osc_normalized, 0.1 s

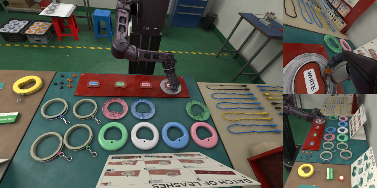R 442 139 34, 0 1 -100, 82 57 1, 10, tips 13 29 105, 20 51 105, 5 51 105, -8 35 50, -18 34 45. Base. Camera 992 -151 648, -63 11 -77, 6 99 10

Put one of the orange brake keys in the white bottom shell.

[0.000, 0.000, 0.000, 0.000, 0.000, 0.000, 1.00, -0.006, -0.009, -0.001, 0.000, 0.000, 0.000, 0.000, 0.000, 0.000, 0.000, 0.000, 0.000, 0.000, 0.000, 0.000, 0.000, 0.000, 0.000]
